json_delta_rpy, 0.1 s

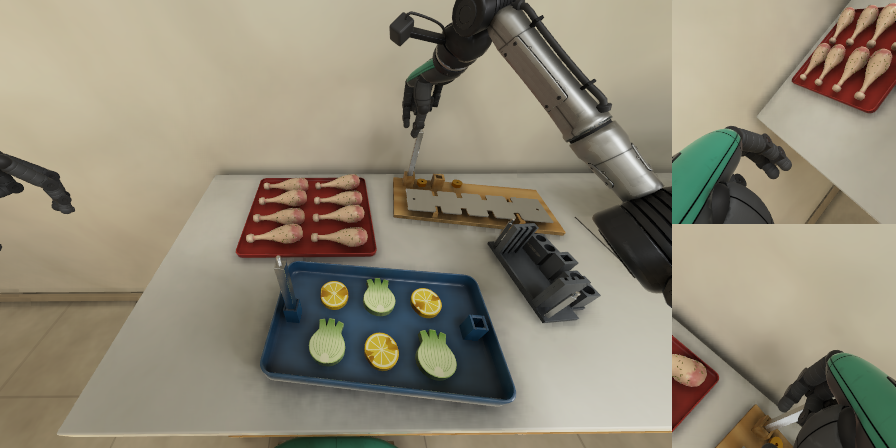R 676 -158 212, -1 1 -100, 99 13 -1, 18, tips 15 23 124, 15 70 125, 7 43 74, -10 40 66, -21 39 59. L 392 408 204, 1 0 -100, -94 34 -1, 64, tips 15 -7 124, 24 -86 126, 6 -86 126, -10 -40 66, -21 -39 59. Base. Head 0 34. Camera 167 0 426, 71 0 -71, 0 -100 0

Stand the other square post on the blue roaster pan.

{"right": {"position": {"x": 17.1, "y": -12.0, "z": -0.3}, "rotation": {"roll": 0.2, "pitch": 0.2, "yaw": -4.0}}}
